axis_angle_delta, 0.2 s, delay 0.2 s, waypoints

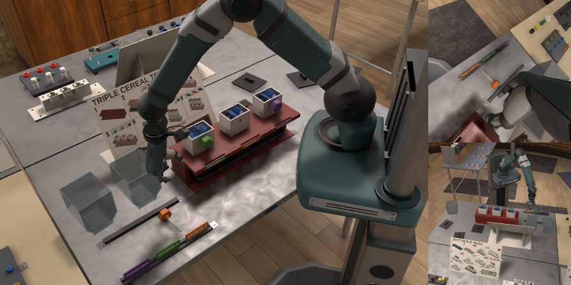R 515 42 973, -29 -50 -82, 42 70 -58, 28, tips 15 17 124, 15 76 125, 6 43 74. Base. Camera 136 802 1811, 24 -71 -66, -96 -28 -4

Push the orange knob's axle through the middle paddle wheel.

position: 3.9 6.3 -5.0; rotation: 0.29 -0.91 0.30 2.9; gripper: 2.7; thumb: 0.0 0.1 0.0; index: 0.0 0.0 0.0; middle: 0.0 0.0 -0.1
base: 0.0 0.0 0.0
